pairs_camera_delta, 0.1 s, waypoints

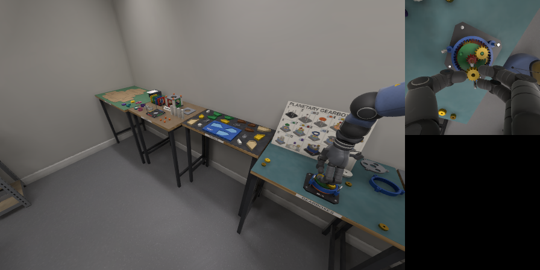R 556 192 674, 0 83 55, -33 52 -79, 20, tips 0 -23 159, 15 20 160, -15 20 160. Base. Camera 615, -1 -83 -56

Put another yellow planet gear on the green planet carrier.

position x=+1 y=+6 z=+8 rotation rx=-0.6 ry=-1.5 rz=-0.9 grip=-15 thumb thumb_x=+0 thumb_y=+3 thumb_z=-1 index index_x=+0 index_y=-3 index_z=-1 middle middle_x=+0 middle_y=-3 middle_z=-1 | base forward=+0 left=+0 turn_left=+0.0
